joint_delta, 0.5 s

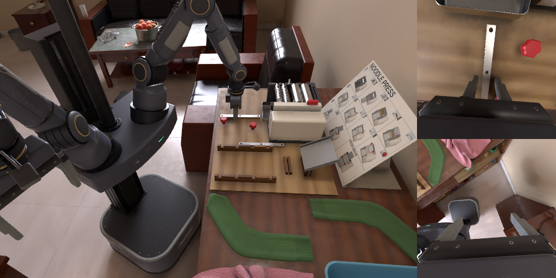R joints 49 1 36 80 -20 94 -16, 364 -406 394, 0 0 -100, 0 -100 0, 110. L joints -2 37 -44 117 19 24 -24, 347 385 29, 0 0 -100, 43 -90 0, 38. Torso joints 510. Base. Camera 766 -461 786, -41 59 -69, 85 52 -6

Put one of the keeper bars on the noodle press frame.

L511508510498504492496469 B500500500
